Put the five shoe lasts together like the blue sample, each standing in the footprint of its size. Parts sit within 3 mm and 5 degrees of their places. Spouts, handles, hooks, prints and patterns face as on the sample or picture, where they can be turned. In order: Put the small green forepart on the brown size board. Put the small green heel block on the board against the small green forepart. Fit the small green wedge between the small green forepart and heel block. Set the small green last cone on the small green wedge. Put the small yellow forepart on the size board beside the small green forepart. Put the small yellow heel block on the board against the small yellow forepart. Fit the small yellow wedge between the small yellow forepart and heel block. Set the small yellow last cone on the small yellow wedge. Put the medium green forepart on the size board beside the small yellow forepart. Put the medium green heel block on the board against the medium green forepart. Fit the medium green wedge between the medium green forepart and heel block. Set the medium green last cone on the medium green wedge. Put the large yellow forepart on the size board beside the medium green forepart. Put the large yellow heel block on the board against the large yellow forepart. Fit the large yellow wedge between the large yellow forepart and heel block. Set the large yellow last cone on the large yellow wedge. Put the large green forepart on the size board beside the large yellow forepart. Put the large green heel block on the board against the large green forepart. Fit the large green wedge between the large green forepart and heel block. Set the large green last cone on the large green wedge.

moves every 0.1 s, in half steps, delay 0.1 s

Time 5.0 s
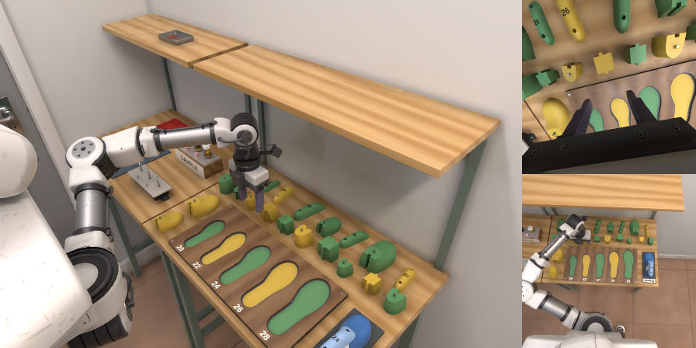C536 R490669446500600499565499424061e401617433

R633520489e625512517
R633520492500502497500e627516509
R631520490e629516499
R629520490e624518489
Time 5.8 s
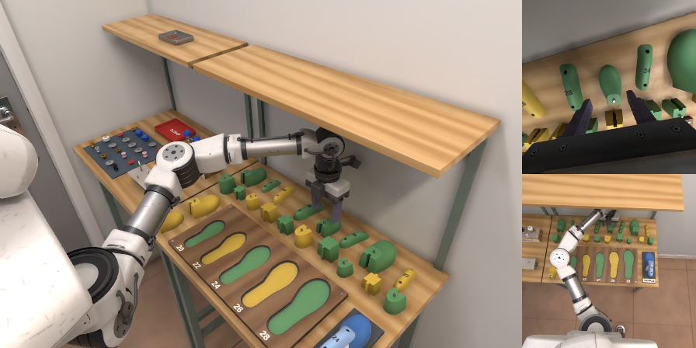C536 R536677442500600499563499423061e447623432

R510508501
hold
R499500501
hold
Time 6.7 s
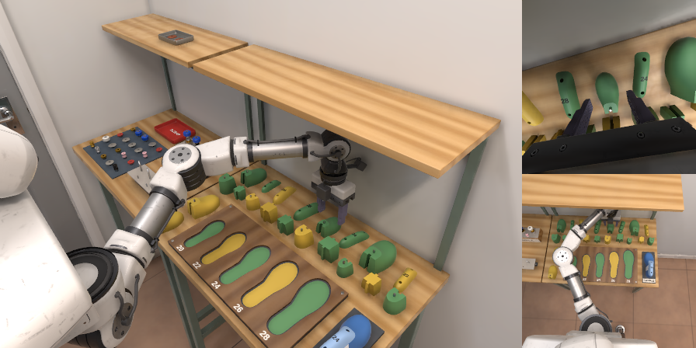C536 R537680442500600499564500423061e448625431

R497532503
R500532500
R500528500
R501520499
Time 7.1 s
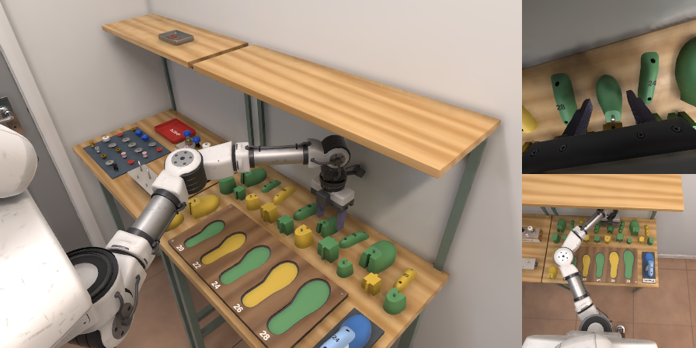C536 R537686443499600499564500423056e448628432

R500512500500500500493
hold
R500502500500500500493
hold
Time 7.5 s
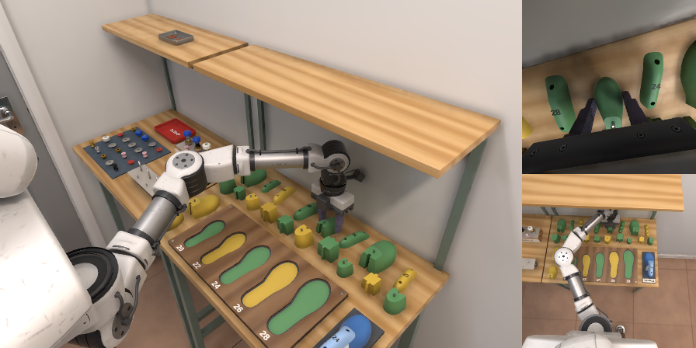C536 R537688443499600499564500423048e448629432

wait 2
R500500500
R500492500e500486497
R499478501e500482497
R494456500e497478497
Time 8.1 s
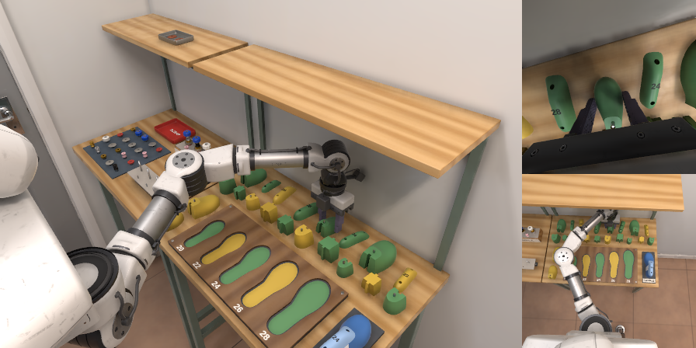C536 R537687443499600499564500423047e448628432

R483438500e484472499
R460428501500498500500e462460502
R432430501
R404446502500496500500
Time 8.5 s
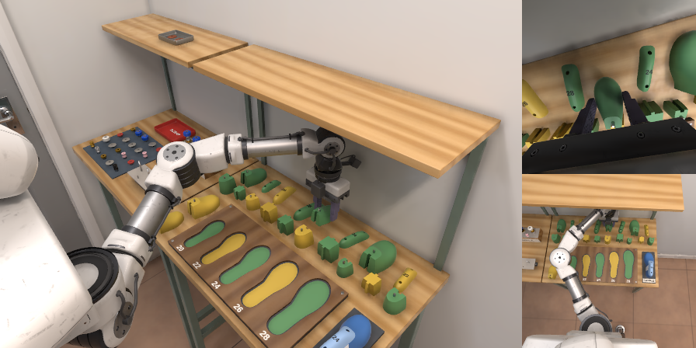C536 R531675443499600500565500424047e444622432

R385464501499496501500
R377482501499496501500e379480508
R374496501499496501500e376484500
R373508500499496501500e375494494
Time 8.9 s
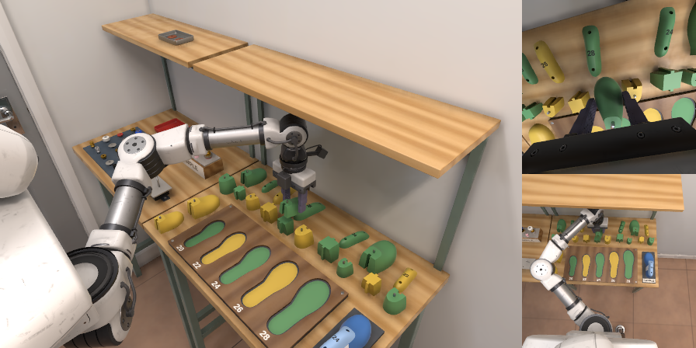C536 R505668443500600500567500426047e416616434

R373520500499496501500e375506488
R374526501500496500500e377512481
R374532501500496500500e376518473
R374534501499494501500e380520466
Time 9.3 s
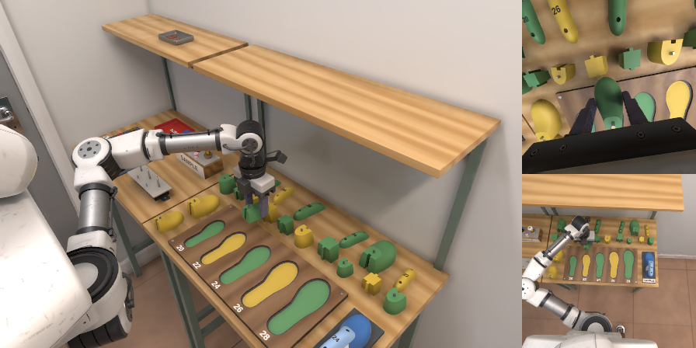C536 R480673443500600500569500427047e391618431

R378534503e387520459
R394534501499496501500e404520458
R414532500e420524462
R445528500500498500500e450518474
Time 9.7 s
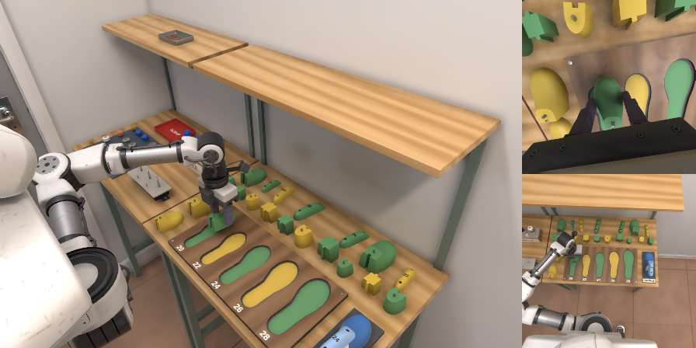C536 R458680443500600499571500429047e371622422

R470522499e473510485
R489512500
hold
hold
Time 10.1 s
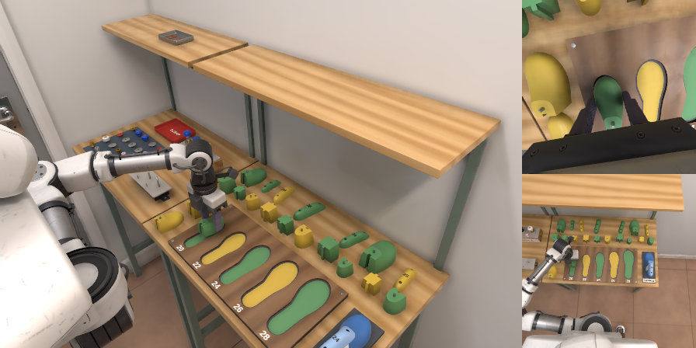C536 R454683443500600499571500430047e367624420

hold
R501504501
R501506501500498500500
R499508501
R499508501499498501500
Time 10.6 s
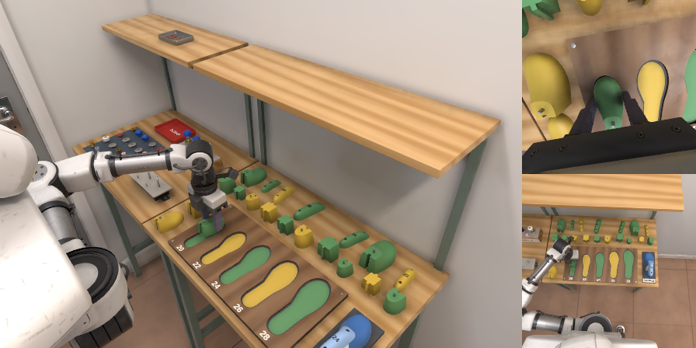C536 R454684443500600499572500430047e367624421

R500510500
R500510500500500500511
R500510500
R500508500
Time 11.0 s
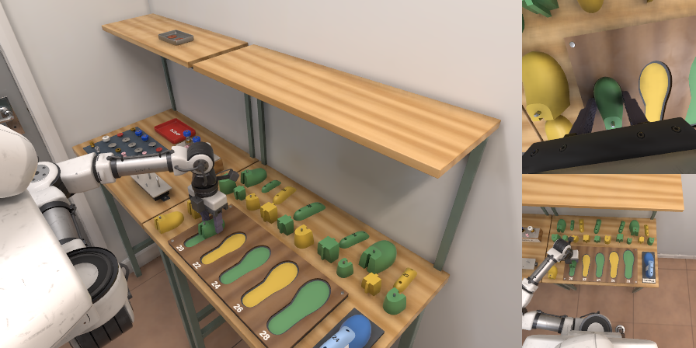C536 R454686443500600499572500431048e367625421

hold
hold
hold
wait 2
R500486500
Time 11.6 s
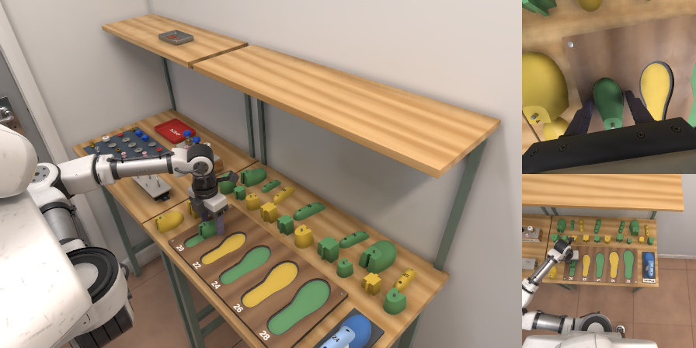C536 R454686443500600499572500431058e367626421

R500472500
R500460500
R504458498500500500493
R518464493e516476504
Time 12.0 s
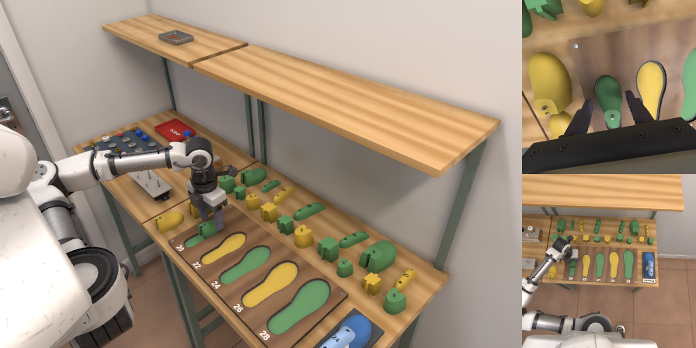C536 R454679443500600499572500431058e368623421

R539470482500502500500e530474512
R569476469500506500500e557476527
R594480457500508500500e580480538
R611486451500510500493e598482542
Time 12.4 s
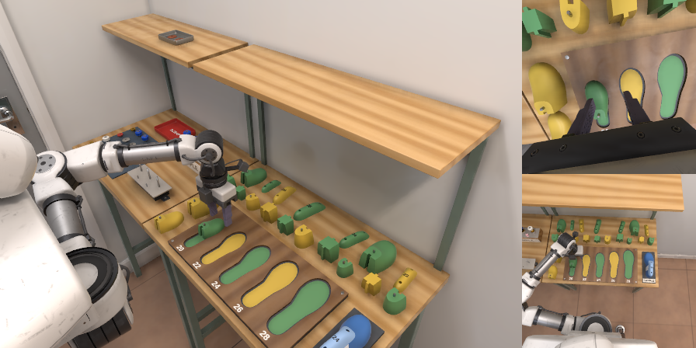C536 R467674438499600499570500428051e378618425

R618492447500510500500e610482539
R620496444499510499500e617488534
R623496444500510500500e622490529
R622500445500510500500e625494520
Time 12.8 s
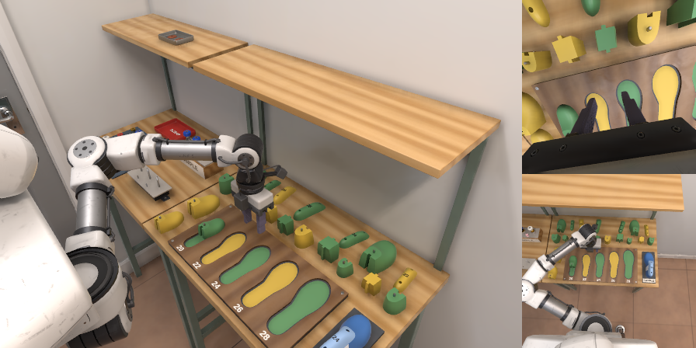C536 R491673427499600499565500424044e402615433

R622502445501510499500e626496510
R620504444500510497500e626502502
R620504444500510497500e626504493
R619506445500510500500e626506485
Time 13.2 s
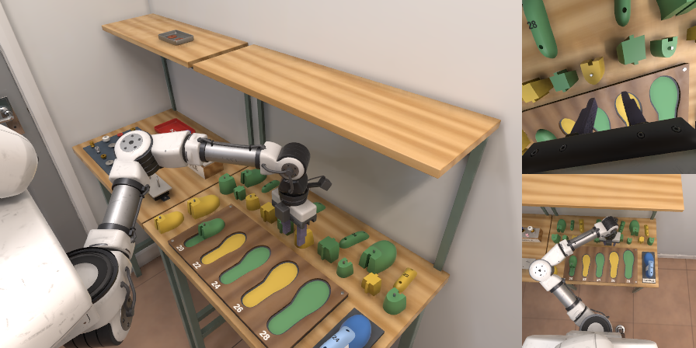C536 R516673416499600499559500419044e428615433

R616506448500510500500e623508476
R604506453500510500500e607510472
R584506461501508499500e584510473
R553506476e551508482
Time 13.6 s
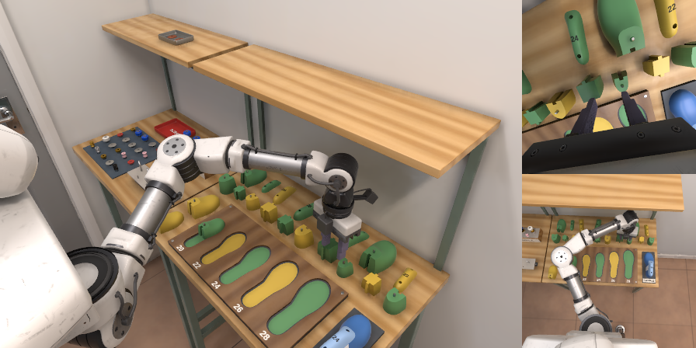C536 R537675406498600500553501415044e451617428

R528506488
R508504497499500499500
hold
hold
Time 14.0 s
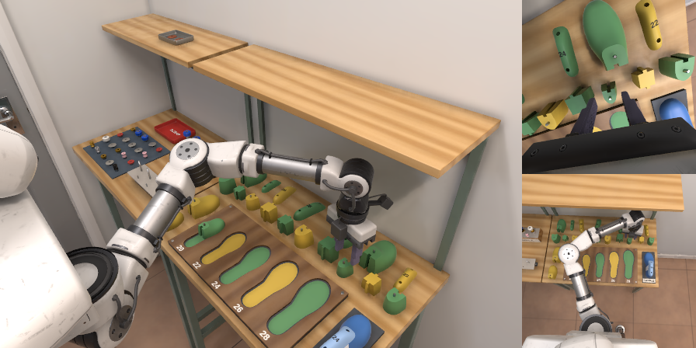C536 R541676404499600499553500415044e454618427

hold
R500512500500500500496
R500526500
R500536500
R500538500
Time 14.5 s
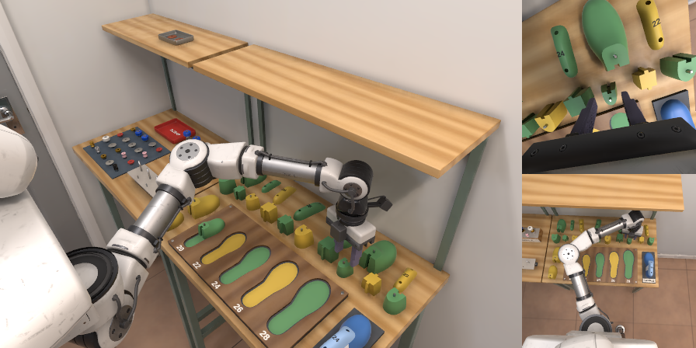C536 R541679404499600499553500415044e454620427

R500536500501500499500
R500532500501500499493e501508501
R500522500
R500512500500500500493
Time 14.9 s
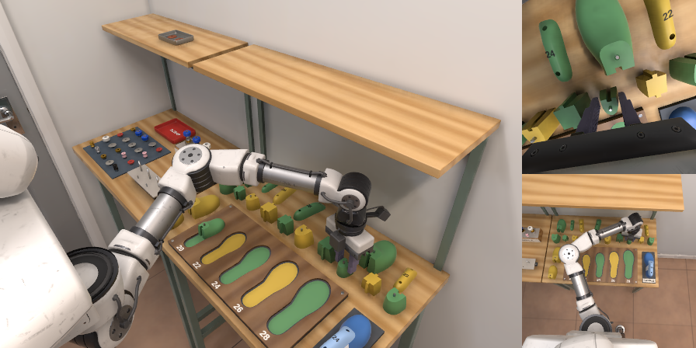C536 R541686404499600500553500415033e455622428

R500506500
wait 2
R500504500500500500493
R500504500500500500504
hold
R500494500
R500482500
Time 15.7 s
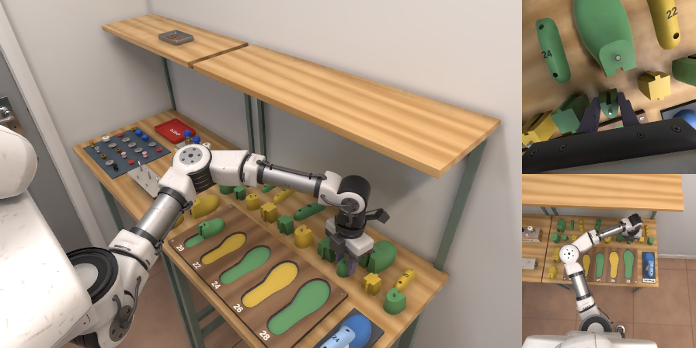C536 R541686404499600500553500415031e455622428

R500460500
R496442502
R482434505e482462496
R462434511
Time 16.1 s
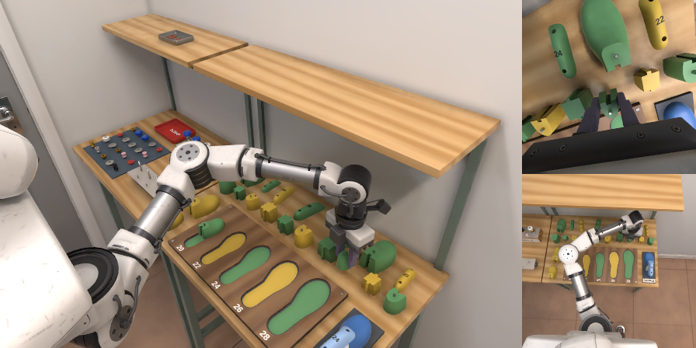C536 R540676405500600500553500415031e453618427

R432442518500498500500
R406456526499496501500e410492527
R389472532499496501500e393512533
R381484535499496501500
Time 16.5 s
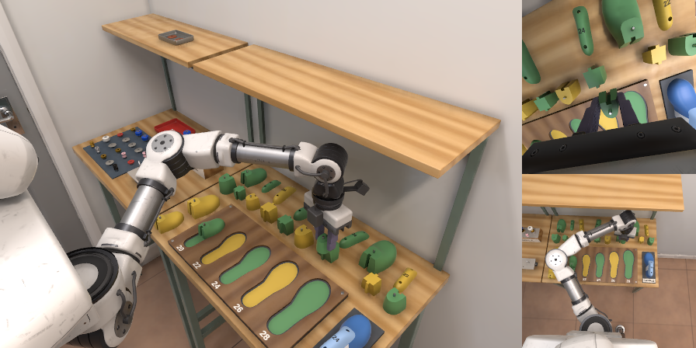C536 R522666409500600500555500416031e436615432

R378492535501496501500
R375498535501496501500
R375502535499496501500e371508498
R375504535499496501500e368512490
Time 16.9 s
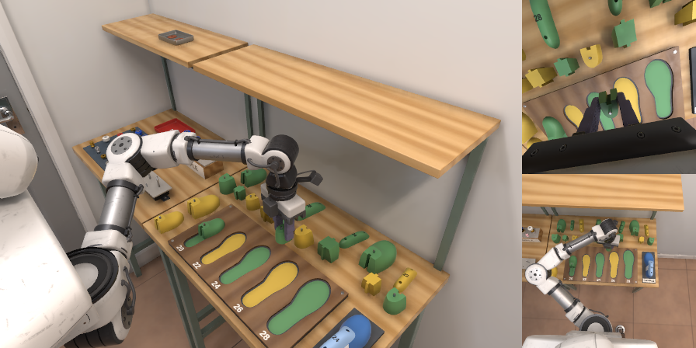C536 R497665416500600500557500418031e410617434

R375506535499496501500e366500475
R376508534499496501500e368504465
R378512535499496501500e373514459
R378516535500496500500e379530453
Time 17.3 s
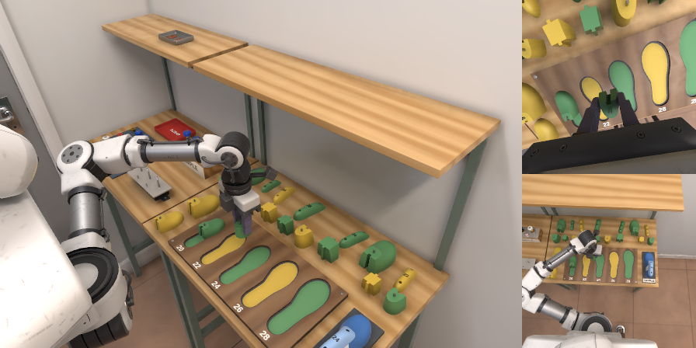C536 R472667423500600499559499419031e383619428

R378520535501496501500e383534446
R379524534500496503500e393540441
R395528529499496501500e407538441
R416536524
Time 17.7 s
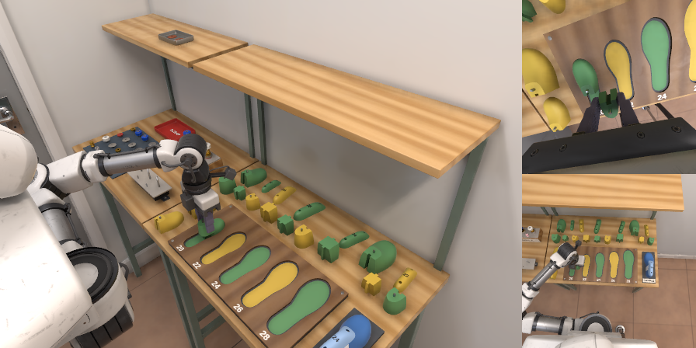C536 R451671429500600499561500421031e365625419

R447540515
R472542509
R489534503
R497526500
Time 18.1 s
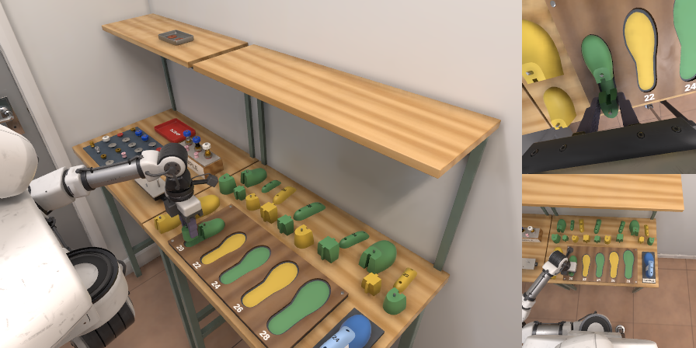C536 R441679432500600499562499421031e354633412

R500514500
hold
hold
hold
R501504499
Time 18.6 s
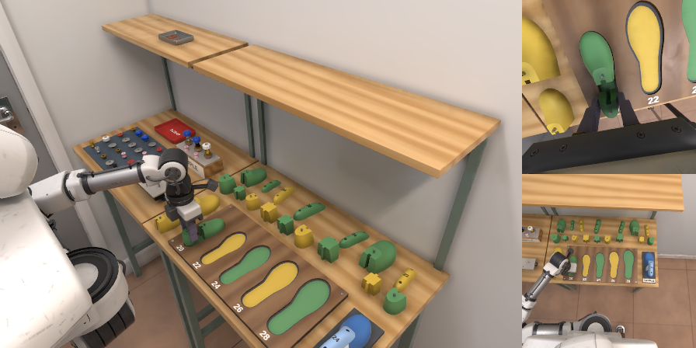C536 R441681432500600499562500421031e354634412

R503510500
R503512500
R500512500500500500510
R500512500
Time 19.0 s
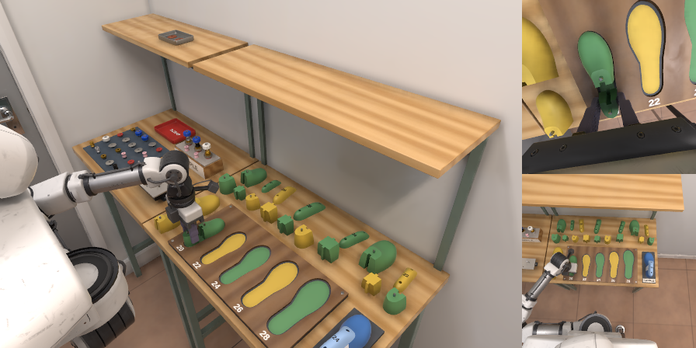C536 R441683432500600499562500421031e354635412

R500510500
hold
hold
R500500500
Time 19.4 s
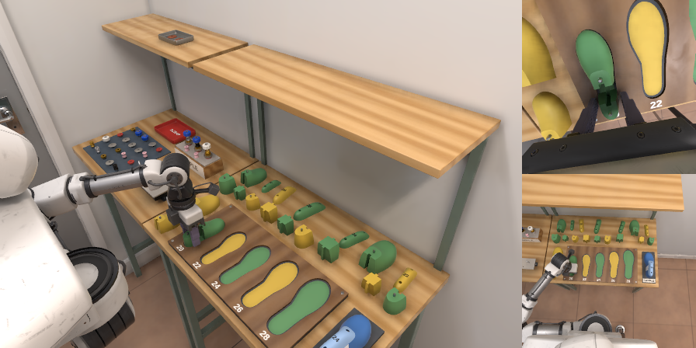C536 R441685432500600499562499421041e354636412

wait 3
R500484500e501484499
R500468500
R500452500
R503448503500500500504
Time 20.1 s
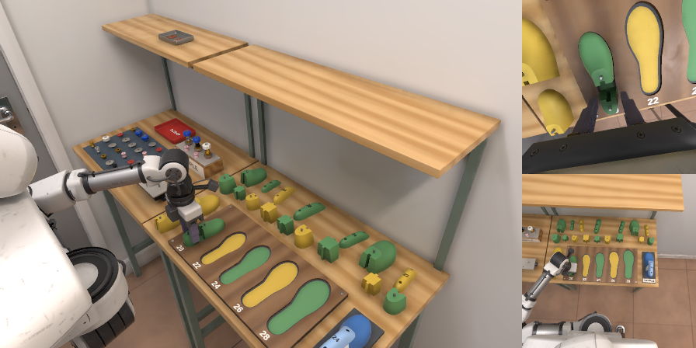C536 R441679432500600499562500421041e354632412

R509454514500498500500
R518464531
R534476554500498500500e537480530
R545484574500498500500e555482541
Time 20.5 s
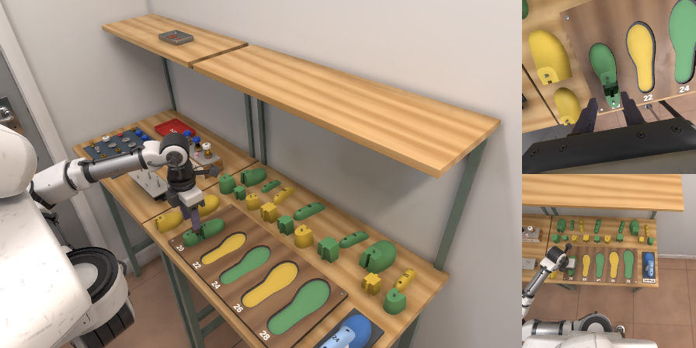C536 R444671438500600499563499422045e359628415

R556494587500496500500e565488548
R560500594e572494549
R560506596503496500500
R559510598
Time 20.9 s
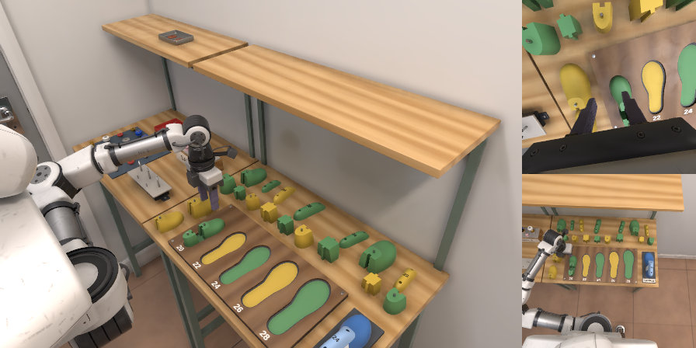C536 R456671456500600499564499424045e373626425

R560512596500496500500
R559514595500496500500e581506536
R551516582e573504528
R542514568503498500500e563504521
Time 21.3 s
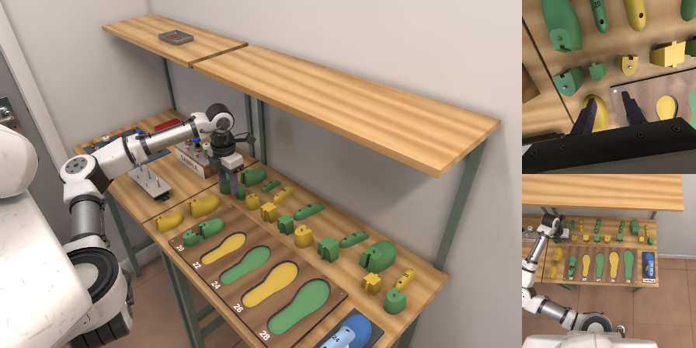C536 R467673475499600498566499425045e390628433

R526514545e540506513
R515510525
hold
R501502501
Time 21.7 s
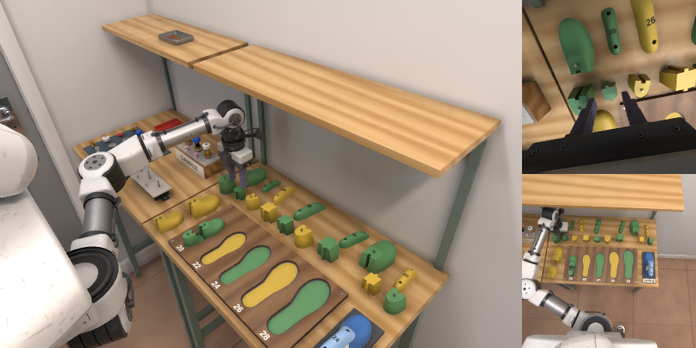C536 R471675481499600499567500425045e396629435

R500502500
hold
R500502500500498500494
R500512500
R500524500500500500500
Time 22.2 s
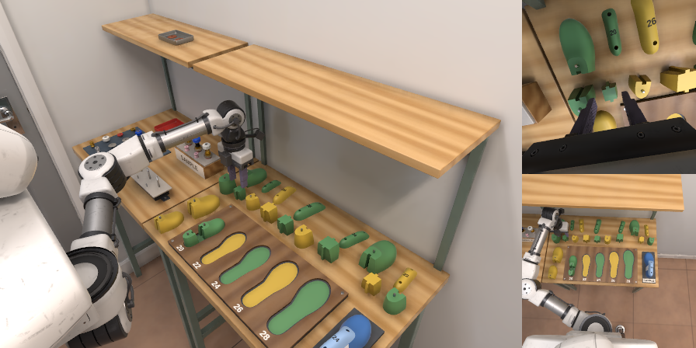C536 R471676481499600499567500426045e396629435

R500534500
R501538499
R501536499501500499500
R501532499501500499493
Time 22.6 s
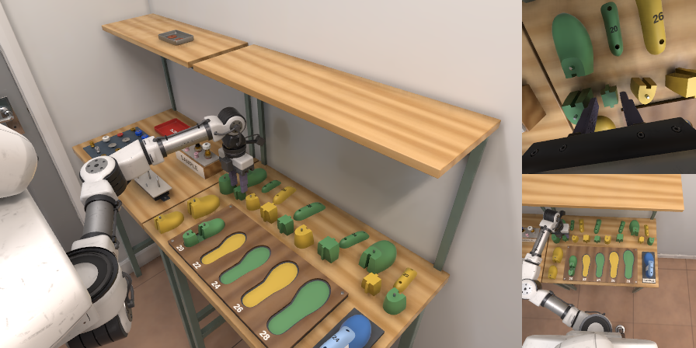C536 R471683481499600499567500426039e395634435

R499522499
R497512500500500500493
R500506500
hold
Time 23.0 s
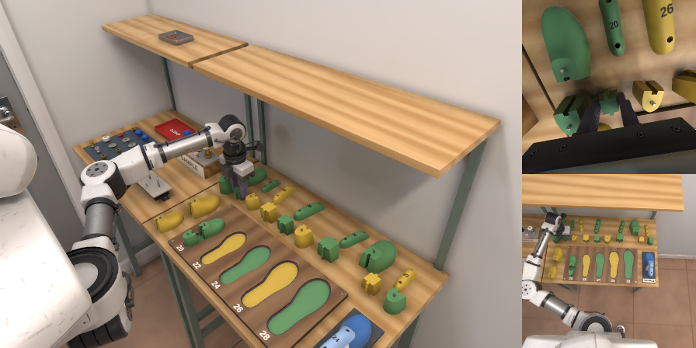C536 R471686481500600500567500426031e394635435

hold
R500504500500500500493
R500504500500500500504
hold
R497496494e494492497
R491482486e489482495
R478456465500502500500e469472487
R463436440500504500500e449468478
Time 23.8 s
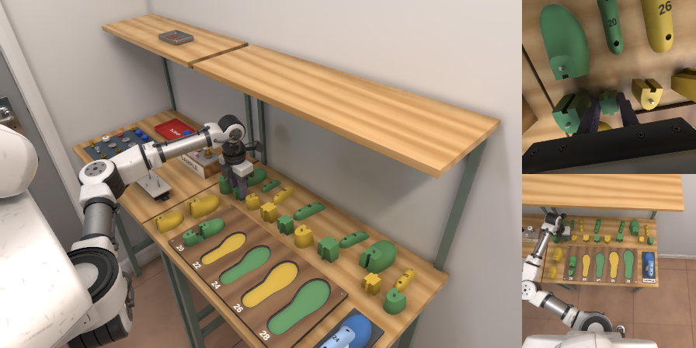C536 R470684479500600500567500426031e391632434

R450436413e430468469
R441448397497504500500e419474461
R435464388497506500500e416484455
R433476388499506501500e417490451
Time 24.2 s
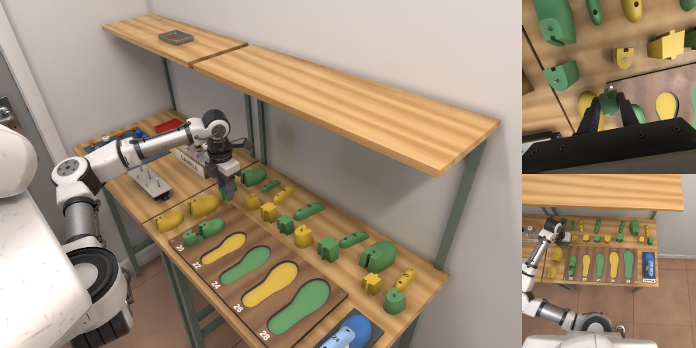C536 R460672461500600500565500424031e375627426

R437488392499506501500e421496449
R443496401e433500452
R455506423497504500500e447506460
R469514448
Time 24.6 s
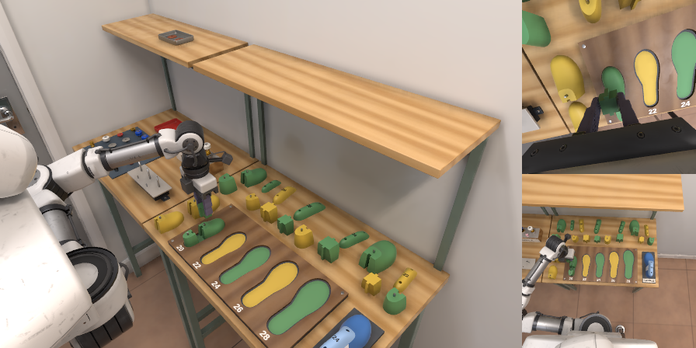C536 R448670440500600500562500422031e361627417

R485520472
R494520489
hold
R500504500
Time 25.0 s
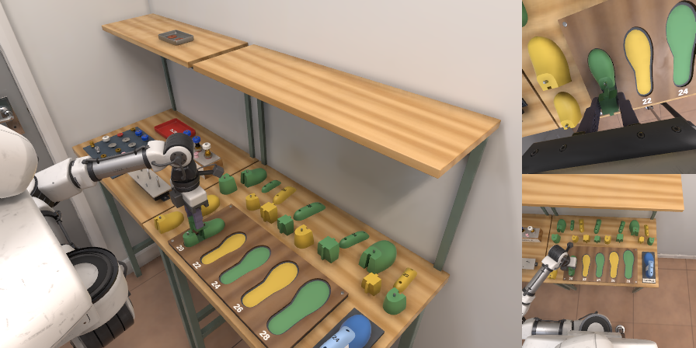C536 R445674435500600499561500421031e358629415

hold
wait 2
R501502501500498503500
R501512501
R500522500
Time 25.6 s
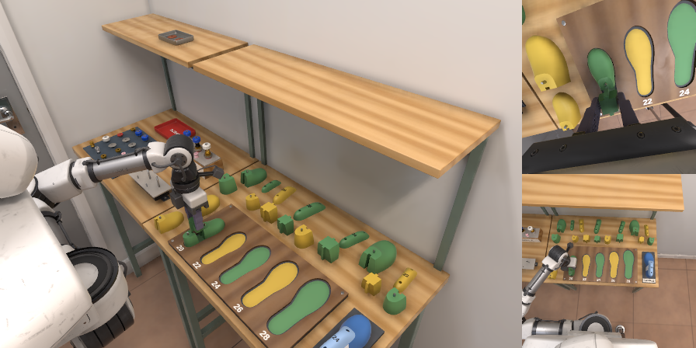C536 R445674435499600500562500421031e359629416

R500530500
R500534500
R500534500
R499530499500500500510
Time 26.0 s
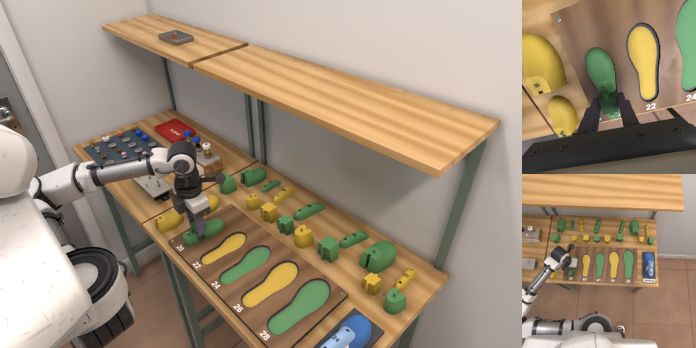C536 R445681435499600499562500421031e359632416

R500520500
R500512500
R500506500
hold
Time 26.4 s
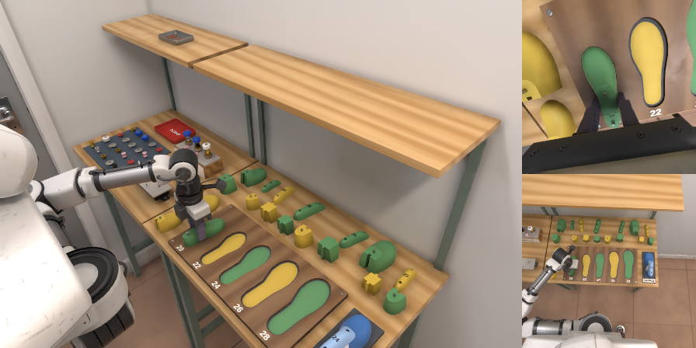C536 R445684435499600500562500422039e358634416

hold
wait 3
R500488500e497488497
R500474500e500480497
R501462501
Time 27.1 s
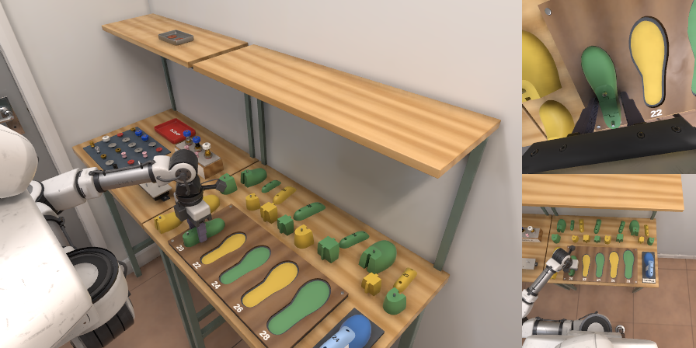C536 R445683435499600500562500422041e358632416

R504460504
R514464514
R526468528
R546474553500498500500
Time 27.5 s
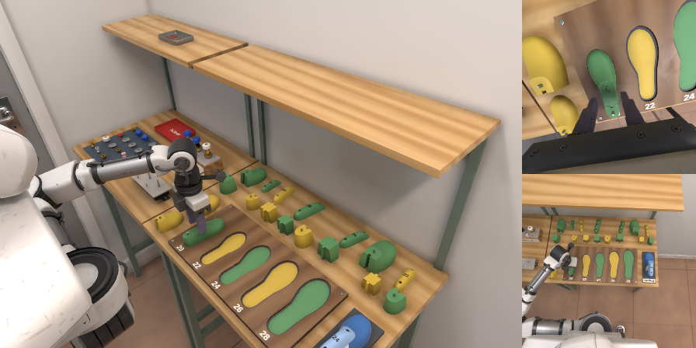C536 R447675437499600500562500422041e362629418

R564482572e567484545
R578494586500498500500e582488551
R584500592501498499500e593492550
R585504596501496499500e594500546
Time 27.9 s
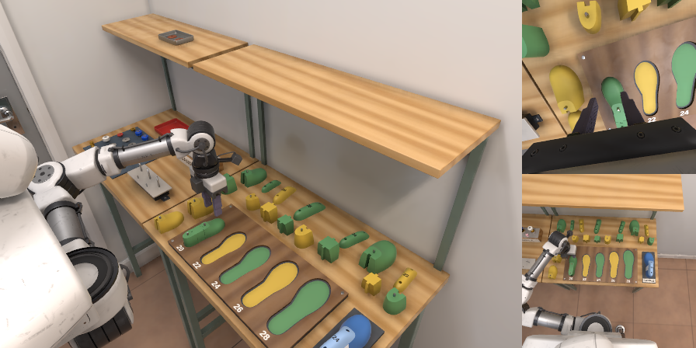C536 R460672452499600499563500422041e378626428

R584508594501496499500e598506542
R584514594e605508537
R585518596501498499500e611508532
R585520596503496500500e615510524
